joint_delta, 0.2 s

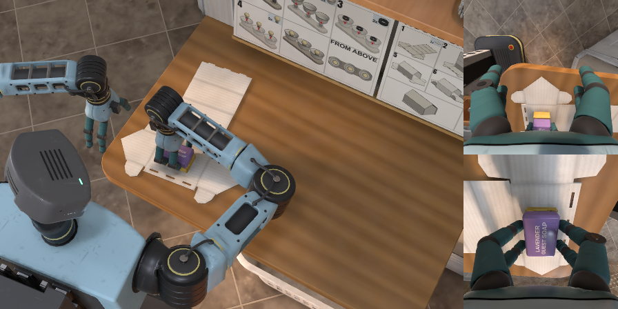R joints 73 22 -78 101 -105 98 78, 424 -27 41, 0 -1 -100, -100 2 0, 47, tips 19 -31 131, 19 32 131, -19 31 131, -19 -32 131. L joints 85 47 -88 113 -93 92 64, 425 159 62, -2 2 -100, 100 -3 -2, 112, tips 19 66 131, 19 -66 131, -19 -66 131, -19 66 131. Torso joints 655. Camera -253 -535 1582, 41 22 -88, 38 -92 -5

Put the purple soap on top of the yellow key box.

R515498515502521519505509t500494500i500507500m500507500r500494500 L473409481463464476555500
